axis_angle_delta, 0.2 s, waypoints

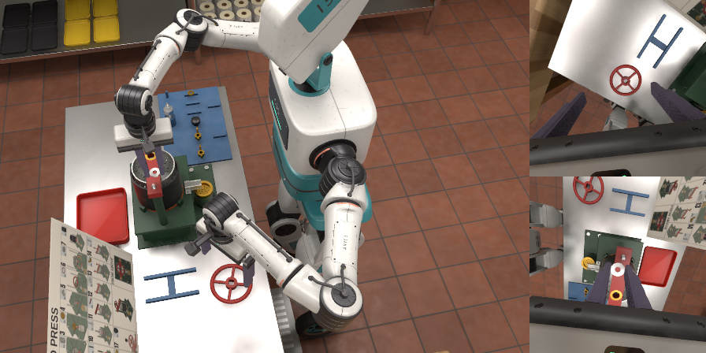R 478 53 311, -1 0 -100, 100 0 -1, 27. L 340 301 205, 0 0 -100, 62 -79 0, 128. Base. Camera 388 879 1409, -13 -56 -82, -98 22 1

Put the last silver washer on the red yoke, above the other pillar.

right position: 1.1 1.3 -0.9; rotation: 0.29 -0.83 -0.48 0.8; gripper: 1.9
left position: 0.0 -0.1 0.0; rotation: -1.00 0.01 -0.03 0.2
base: 0.0 0.0 0.0
